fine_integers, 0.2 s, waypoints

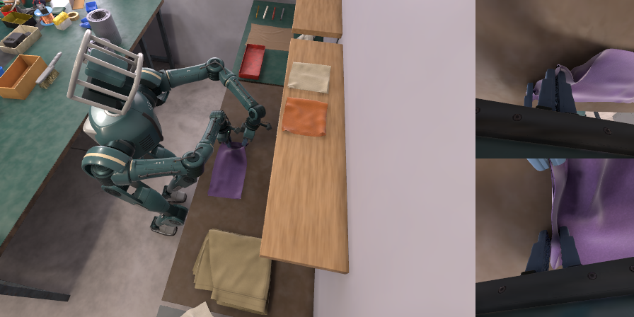R 424 167 796, 24 0 -97, -1 -100 0, 16. L 504 153 843, -23 -16 -96, 0 -99 16, 2. Base. Camera 598 -609 1929, -9 52 -85, 99 17 0
42365,16706,79568,-31172,97,-3764,1568,50432,15269,84311,29592,-240,-3489,210,0,0,0

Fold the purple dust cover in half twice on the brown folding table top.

42316,16341,79270,-31145,-74,-3897,1549,50524,15263,84392,29593,-244,-3402,0,41,-1,-1
